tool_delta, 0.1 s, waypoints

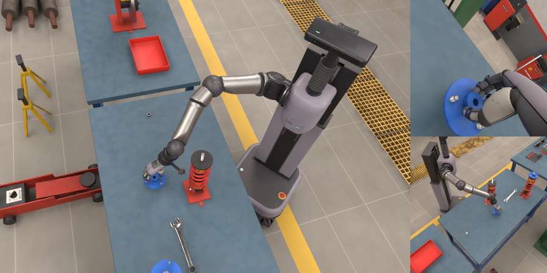R -96 1286 613, 1 100 -2, -93 0 -37, 27, tips 13 20 104, 18 59 105, 3 61 105, -10 54 102. Base. Camera 1349, 8 83 55, 100 -9 0

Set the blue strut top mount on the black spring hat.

R499504462500500499485t502526491i499484496m500490497r500500500 B500500500
